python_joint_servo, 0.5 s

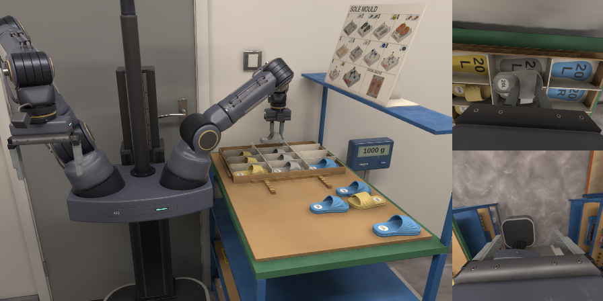R joints -11 12 9 94 -21 82 25, 410 -169 307, 0 0 -100, 0 -100 0, 110. L joints 110 40 -46 71 47 72 20, -295 586 107, 0 -1 -100, 2 100 -1, 30. Torso joints 527. Base. Camera 1205 80 642, -92 17 -36, 18 98 0
right.servo_j([-0.200, 0.215, 0.161, 1.635, -0.363, 1.434, 0.436])
right.gripper.move(0.110)
left.servo_j([1.928, 0.706, -0.810, 1.246, 0.825, 1.252, 0.344])
left.gripper.move(0.030)
torso.move(0.527)
base.move(0.000, 0.000, 0.000)

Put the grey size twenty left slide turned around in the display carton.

right.servo_j([-0.200, 0.215, 0.162, 1.636, -0.364, 1.433, 0.437])
left.servo_j([1.983, 0.758, -0.793, 1.183, 0.854, 1.260, 0.356])
left.gripper.move(0.029)
